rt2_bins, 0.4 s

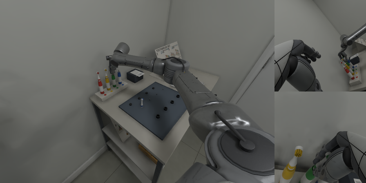R 874 -292 162, 10 13 -99, 99 -8 9, 6, tips 16 38 134, 26 60 136, 7 60 135, -12 46 60. L 561 225 369, 42 -51 -75, -44 61 -66, 104, tips 9 10 133, 25 -112 135, 6 -113 135, -11 -113 131. Base. Head -32 37. Camera 130 -46 558, 67 -42 -61, -53 -85 0

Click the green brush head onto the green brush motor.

0 128 128 131 128 128 128 232 128 124 128 129 131 129 128 131 129 128 128 128 128 128 128 128 128 128 0 128 128 128 128 128 128 128 128 128 128 128 128 128 128 128 128 128
